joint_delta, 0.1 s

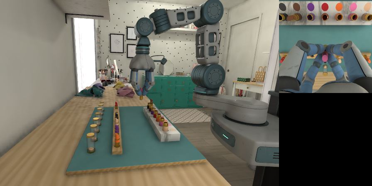R joints 42 -55 -1 113 0 68 -44, 489 -38 162, 1 0 -100, 54 84 0, 10, tips 0 -15 157, 14 0 157, 0 13 157, -15 0 157. Torso joints 484. Base. Camera 466 597 282, 5 -98 -20, -100 -5 2

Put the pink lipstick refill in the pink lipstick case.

R479452431569491504577490t500509496i486500492m500485492r514500493 B500500500
